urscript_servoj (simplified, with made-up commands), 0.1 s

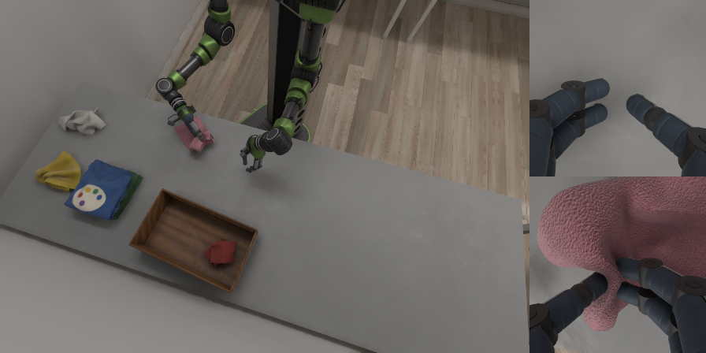R joints -6 4 79 80 -79 84, 490 16 841, 4 63 -77, -5 -77 -63, 3, tips 0 -14 145, 12 6 145, -12 5 145. L joints 28 -14 115 47 -101 59, 429 281 873, 42 -2 -91, -6 -100 0, 14, tips 0 16 145, 12 -15 147, -12 -15 147. Torso joints 679. Base. Camera 651 619 1835, -23 -25 -94, -74 68 1
right: servoj([-0.1038, 0.0660, 1.3809, 1.4026, -1.3811, 1.4731])
right: rq_move(249)
right: set_thumb([0.000, -0.014, 0.145])
right: set_index([0.012, 0.006, 0.145])
right: set_middle([-0.012, 0.005, 0.145])
left: servoj([0.4874, -0.2396, 2.0016, 0.8189, -1.7574, 1.0251])
left: rq_move(227)
left: set_thumb([0.000, 0.016, 0.145])
left: set_index([0.012, -0.015, 0.147])
left: set_middle([-0.012, -0.015, 0.147])
set_torso([0.679])
set_base([0.000, 0.000, 0.0000])

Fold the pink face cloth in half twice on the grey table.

right: servoj([-0.0797, 0.0663, 1.3572, 1.4471, -1.4067, 1.4389])
right: rq_move(255)
right: set_thumb([0.000, 0.011, 0.131])
right: set_index([0.012, -0.012, 0.136])
right: set_middle([-0.012, -0.013, 0.136])
set_base([0.000, 0.000, -0.0001])
